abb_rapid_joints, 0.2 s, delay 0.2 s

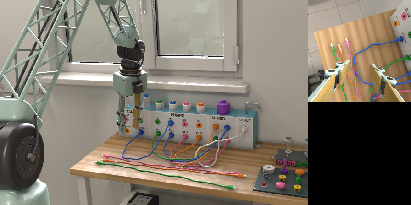R joints -6 48 91 14 35 -69, 908 145 156, 9 15 -98, 90 -43 1, 60. Torso joints 153. Camera -576 -621 761, 88 38 -29, 38 -92 -6
MoveAbsJ [-6.3,48.4,91.3,14.1,35.2,-69.4], vmax, fine, tool0;
g_MoveTo 60.2;
Set_torso [152.6];

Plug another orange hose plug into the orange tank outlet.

MoveAbsJ [-8.0,48.9,94.5,16.6,34.9,-87.4], vmax, fine, tool0;
